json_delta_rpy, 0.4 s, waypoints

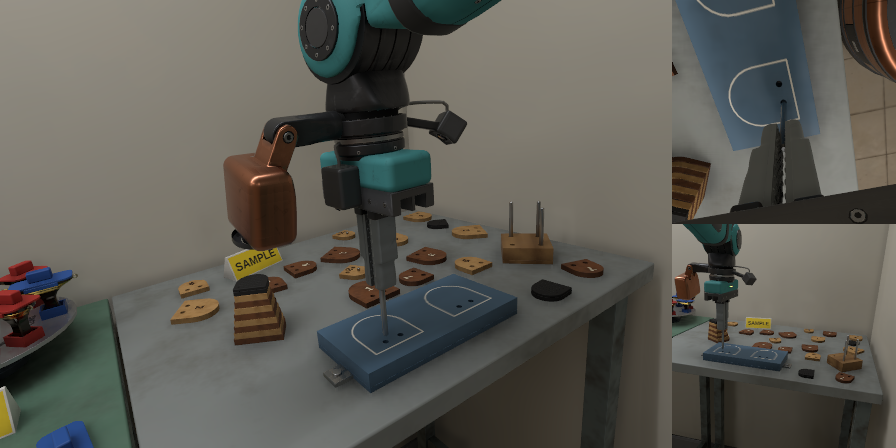R 462 264 100, 0 0 -100, -90 -44 0, 4. Camera 93 328 263, 96 -7 -28, -10 -99 -11

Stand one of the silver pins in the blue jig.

{"arm": {"position": {"x": 1.7, "y": -1.3, "z": -8.3}, "rotation": {"roll": 0.9, "pitch": 0.6, "yaw": 0.0}, "grip": 0.00}}
